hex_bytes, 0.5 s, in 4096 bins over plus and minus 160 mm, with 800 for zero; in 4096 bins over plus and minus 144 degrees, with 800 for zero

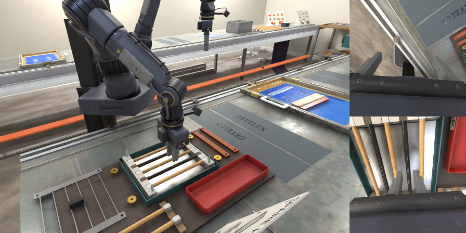R -21 453 566, -3 100 5, 55 6 -83, 22. L 150 213 1111, 0 100 0, -13 0 -99, 110. Base. Camera 544, -1 48 88, 100 3 0

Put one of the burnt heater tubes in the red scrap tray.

805807A0A800800800CCB800800800800800800000800800800
